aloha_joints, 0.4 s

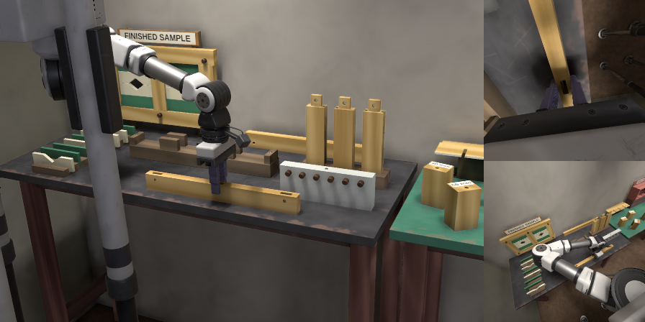R joints -38 91 112 136 106 74 -11, 517 -149 35, 1 0 -100, -100 -1 -1, 23. Torso joints 672. Base. Camera -643 -821 630, 82 43 -37, 45 -89 -4
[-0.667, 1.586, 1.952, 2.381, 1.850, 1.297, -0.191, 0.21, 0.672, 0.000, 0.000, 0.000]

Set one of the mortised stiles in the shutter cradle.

[-0.755, 1.683, 1.797, 2.410, 1.670, 1.333, -0.097, 0.00, 0.672, 0.000, 0.000, 0.000]
